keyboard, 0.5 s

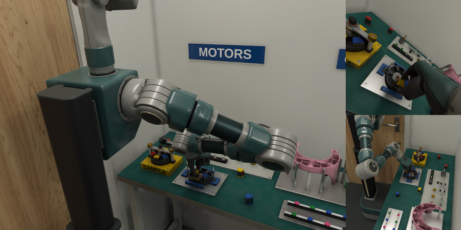R 52 676 957, 2 100 2, 53 -3 84, 7, tips 16 30 124, 17 60 125, 7 45 63, -10 43 56, -22 42 51. Base. Camera 737, -3 41 91, 100 7 0

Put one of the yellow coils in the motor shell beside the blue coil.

> d2 f8 s1 x7
